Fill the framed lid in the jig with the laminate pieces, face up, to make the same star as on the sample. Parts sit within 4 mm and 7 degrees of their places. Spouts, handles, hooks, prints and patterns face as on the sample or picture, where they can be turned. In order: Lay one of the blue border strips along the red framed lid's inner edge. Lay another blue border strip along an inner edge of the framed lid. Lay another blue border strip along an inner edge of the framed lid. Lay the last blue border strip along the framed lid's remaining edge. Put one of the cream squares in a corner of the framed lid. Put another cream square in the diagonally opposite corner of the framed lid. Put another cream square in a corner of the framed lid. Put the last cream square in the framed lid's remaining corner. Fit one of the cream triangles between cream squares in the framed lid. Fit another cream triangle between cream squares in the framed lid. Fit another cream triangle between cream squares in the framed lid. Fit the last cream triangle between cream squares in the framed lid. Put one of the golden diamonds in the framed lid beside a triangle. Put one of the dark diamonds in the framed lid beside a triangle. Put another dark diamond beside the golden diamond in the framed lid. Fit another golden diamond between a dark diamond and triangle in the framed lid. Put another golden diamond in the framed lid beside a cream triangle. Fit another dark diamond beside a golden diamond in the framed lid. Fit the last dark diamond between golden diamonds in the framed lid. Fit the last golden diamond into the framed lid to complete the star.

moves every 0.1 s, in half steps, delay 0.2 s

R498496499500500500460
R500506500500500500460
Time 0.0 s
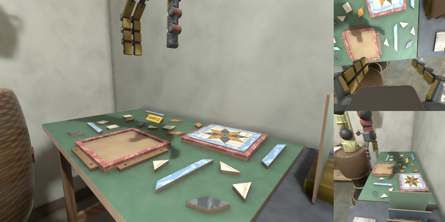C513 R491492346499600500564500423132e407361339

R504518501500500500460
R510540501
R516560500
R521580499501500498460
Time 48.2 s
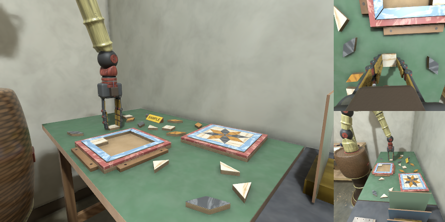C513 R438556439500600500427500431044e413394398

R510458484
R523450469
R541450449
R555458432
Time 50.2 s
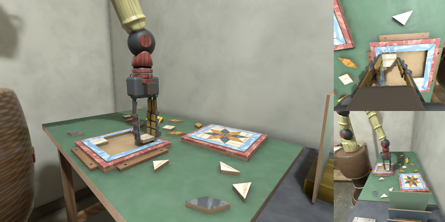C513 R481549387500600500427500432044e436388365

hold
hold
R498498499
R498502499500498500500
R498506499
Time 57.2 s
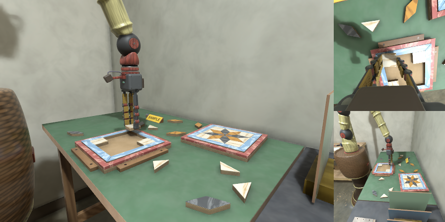C513 R466548409500600500561500421044e426387377

hold
hold
hold
R501498498
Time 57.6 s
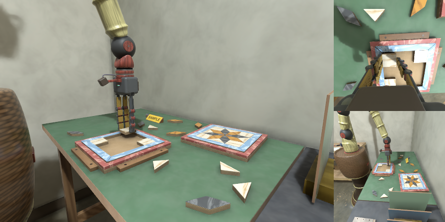C513 R463550407500600500568500427044e425387377

R499502498500498500500
R499506498
R499508498500498500500
R500506500
R499504502
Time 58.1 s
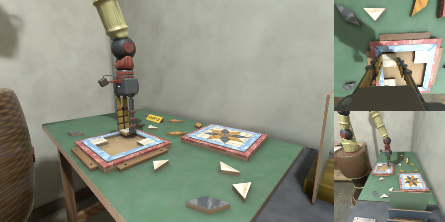C513 R463550407499600500569500428044e426388377

R499502502
hold
R500498500
hold
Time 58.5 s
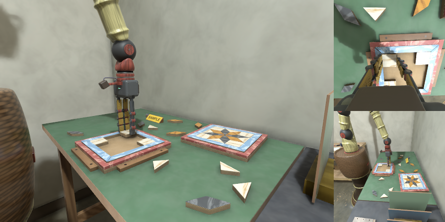C513 R463552408499600499569500428044e427389378

hold
hold
R499498498500500500513
hold
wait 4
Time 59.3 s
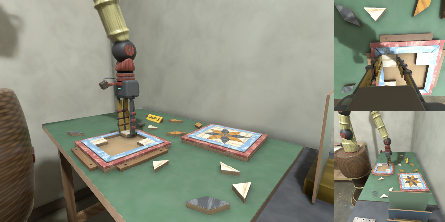C513 R463552408499600500569500428045e427389379

hold
R501496498
R501492498
R501486498
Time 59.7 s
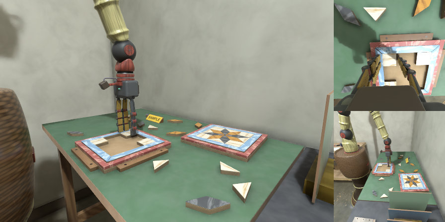C513 R463553408499600499569500428058e427389379

R497476505
R493466519
R489464541500502500500
R484466566500504500500
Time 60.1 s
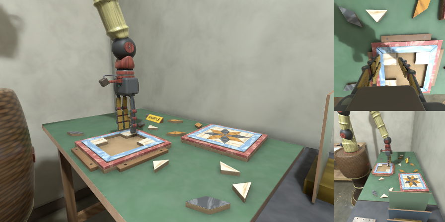C513 R463550408499600500569500428058e426388378

R477476585
R476486599502504501500
R474494605502504501500
R472498606502504501500
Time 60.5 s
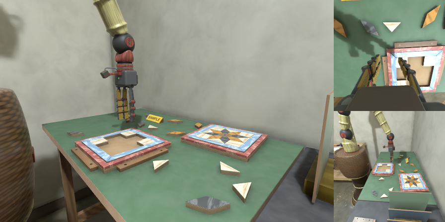C513 R459544425500600499568499427058e420386383

R472496606502504501500
R472496606502504501500
R473496607502504501500
R474500605502504501500
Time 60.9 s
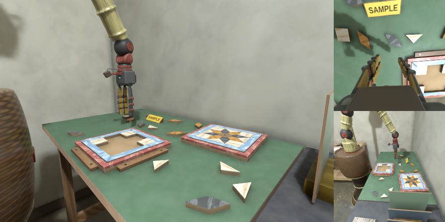C513 R454544445500600499566499425058e417390395

R474506605504504501500
R473518607504504501500
R476528599502504501500
R479536586502504501500
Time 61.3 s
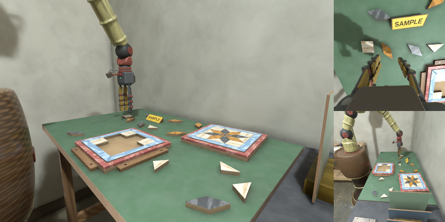C513 R448545472500600499563499422058e414398407

R485534564
R489526541
R495514519
R497502503502502501500
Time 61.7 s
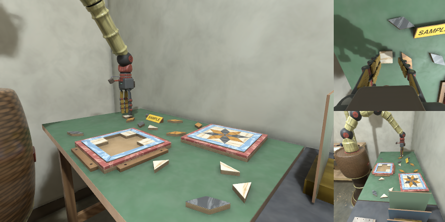C513 R444553490500600499561499421058e412410419

R501496498
R501496498
hold
hold
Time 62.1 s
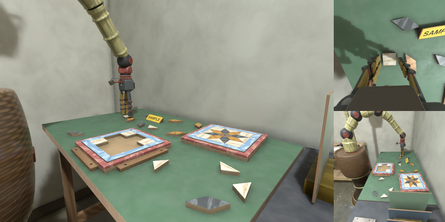C513 R443554492500600499561500420058e412413421

R499504498500500500483
R499512498
R499510496
R501502496
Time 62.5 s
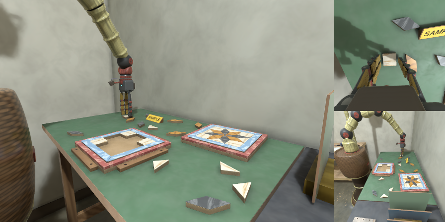C513 R443555492499600499561500420058e412413421

Re505500512
hold
hold
hold
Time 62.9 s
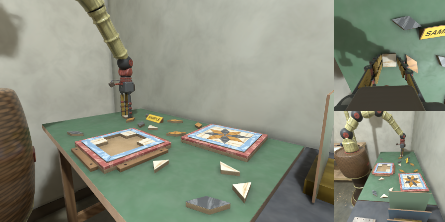C513 R443557492499600499561500420045e412414422

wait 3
R499494498
R499484498
R499472496
R503458482
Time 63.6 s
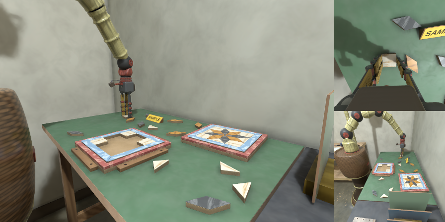C513 R443557492499600499561500420044e412414422

R506450460500498500500
R510448432
R514456409500498500500
R517474389
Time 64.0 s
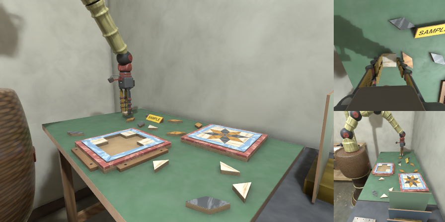C513 R444549488500600500561500421044e412407418

R520488379498498501500
R521496375498496501500
R521498375498496499500
R518498372
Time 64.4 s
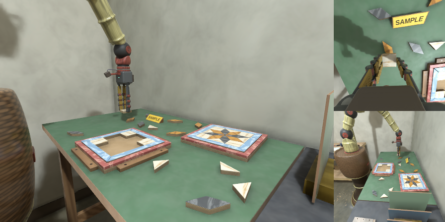C513 R447543466499600501562501422044e413395405

R518496372498498499500
R520496373498496499500
R522498373498496499500
R522498373
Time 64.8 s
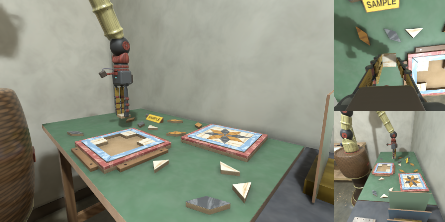C513 R451543439499600501564501423044e416387391

R520498371498498499500
R520498373498496499500
R520500373
R522506373496498499500
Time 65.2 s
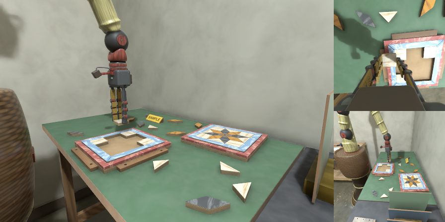C513 R455543412499600501566501424044e419382377

R522514373496498499500
R518520387
R517520407498498499500
R512516433
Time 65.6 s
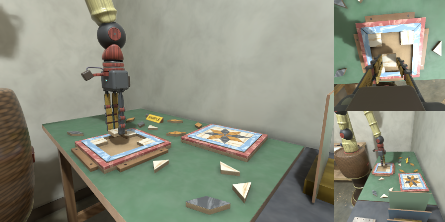C513 R459545385499600501567501426044e423380363

R507512458
R503504482
R502500494499498498500
hold
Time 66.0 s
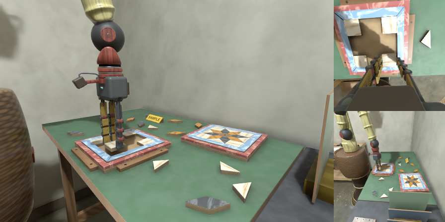C513 R462549369499600501568501426044e428382356

hold
hold
R498500499
R498504499500498500500
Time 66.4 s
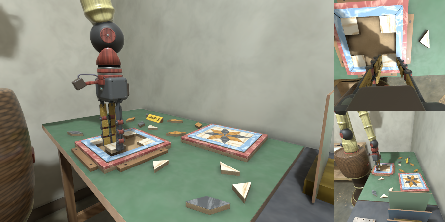C513 R462550369500600500568500427044e428382356

R499508498
R499508498500498500500
R497506495
R497502495
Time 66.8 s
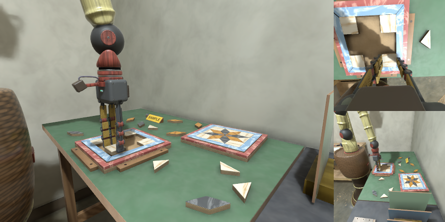C513 R462551369500600500569500428044e429383356

R497500495
R497500495
hold
hold
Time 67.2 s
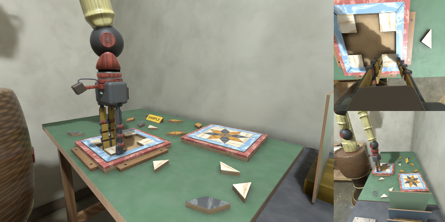C513 R462552368500600500569500428044e430384356

R499496498500500500510
R499496498500500500506
hold
hold
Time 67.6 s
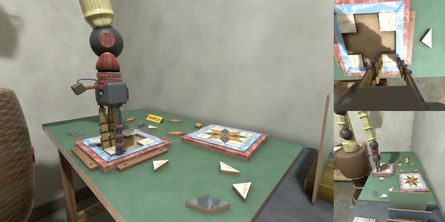C513 R462552368499600500569500428044e430384356

hold
R500490500
R502482499
R519472493500496500500
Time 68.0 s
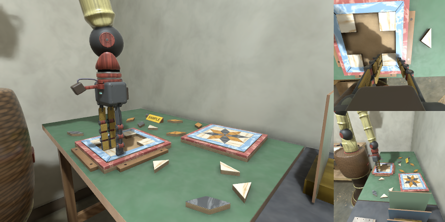C513 R462552368499600500569500428051e430384356

R540466484500492500500
R574466472500488500500
R597474464500484500500
R606496460500484500500
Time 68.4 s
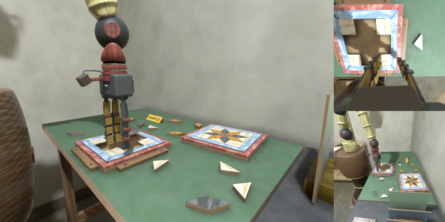C513 R466547366500600500571500430051e429381354

R601518463498484499500
R574534472498488499500
R544536483499492498500
R517530492
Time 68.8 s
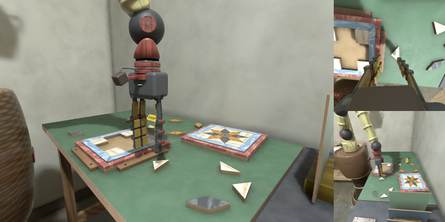C513 R488546358499600500579501439051e439386348

R501520498
R494510500
hold
hold
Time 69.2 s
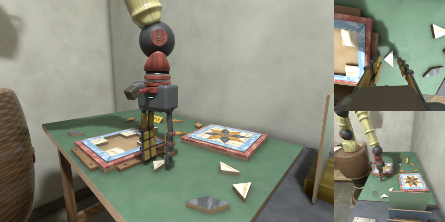C513 R494554356499600500581501442051e445392348

hold
hold
hold
R496496501
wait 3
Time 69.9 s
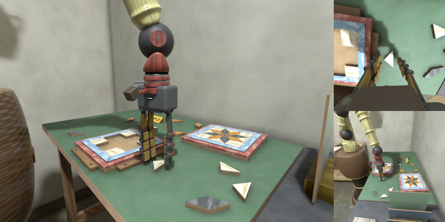C513 R494554356500600500581500442051e446392348

R498498501500500500490
hold
R498496499
hold
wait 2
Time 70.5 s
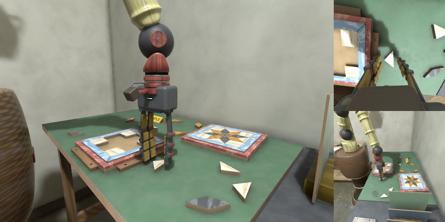C513 R494554356500600500581500442051e446392348

hold
hold
R498500501
R496506501
R496510501
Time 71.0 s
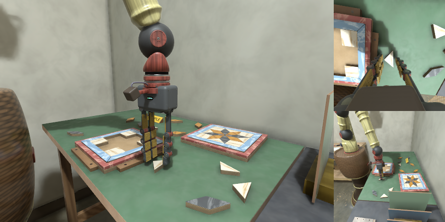C513 R494554356500600500581500442041e446392348

R498508499
R498502499
hold
hold
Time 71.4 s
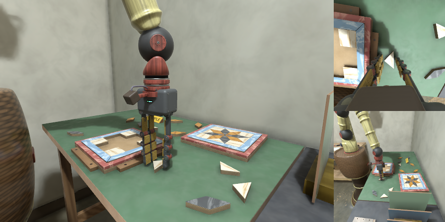C513 R494556356499600500581500442041e447394348

R498496501500500500482
hold
hold
hold
hold
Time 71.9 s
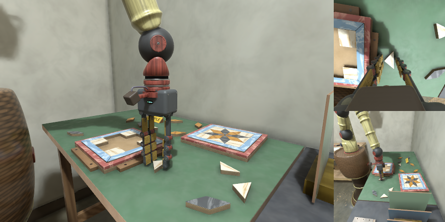C513 R494556356499600500581500442041e447394348

hold
hold
hold
R498492499
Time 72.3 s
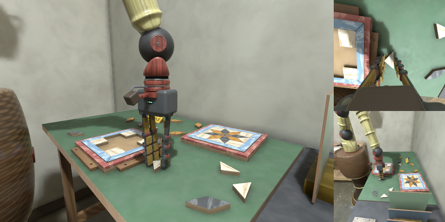C513 R494556356499600500581500442027e447394348

R498480499
R490466506
R476454519500504500500
R459452537500510500500
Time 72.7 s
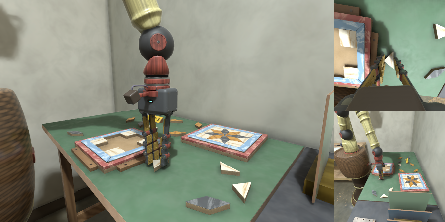C513 R494556356499600500581500442027e446393348

R441462557500514500500
R430484566500516500500
R429506566502516501500
R440518554501514502500
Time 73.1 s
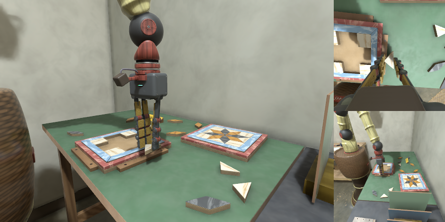C513 R486546364500600499577499437027e437385352

R459516537501510502500
R478510519
R490502506
hold
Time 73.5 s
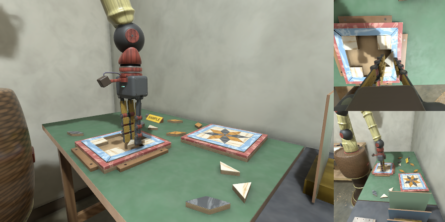C513 R475549375500600499571499430027e433385359

hold
R500498500
hold
hold
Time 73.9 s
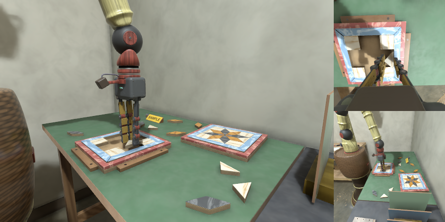C513 R473550376499600500570500429027e433385360

R500498500
hold
hold
hold
R501498498
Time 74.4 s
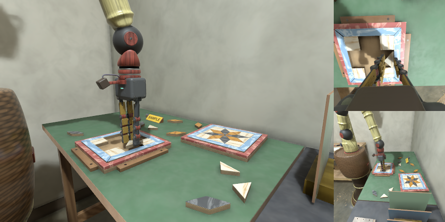C513 R473550377499600500570500429027e433385360

R501502498500502500500
R500506500500504500500
R498508499
R499506498
R499502498
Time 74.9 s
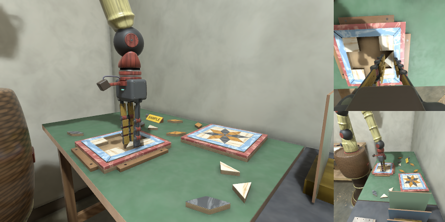C513 R474551377499600499569500428027e434386360

R499500498
R499500498
R499500498
hold
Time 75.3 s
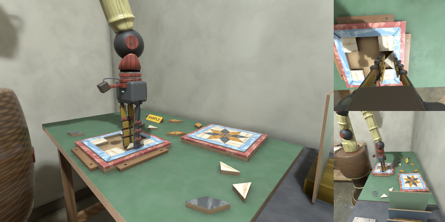C513 R474552377499600499569500428027e435387361

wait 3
Re514496504
R497496497
hold
hold
